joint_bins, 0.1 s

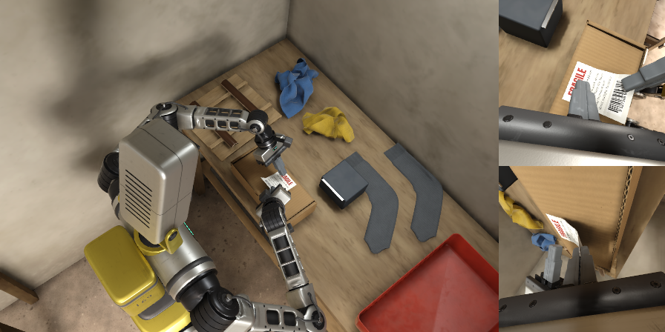R joints 44 31 -66 117 -147 60 156, 436 25 118, 48 56 -67, -81 0 -58, 0. L joints 59 34 -63 88 -95 68 -37, 506 62 118, 10 -57 -82, -99 -17 0, 0. Torso joints 434. Base. Camera -23 -423 1493, 29 36 -88, 80 -60 1

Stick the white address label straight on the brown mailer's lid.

127 127 128 127 127 127 128 0 125 126 127 125 126 125 126 1 128 128 128 128
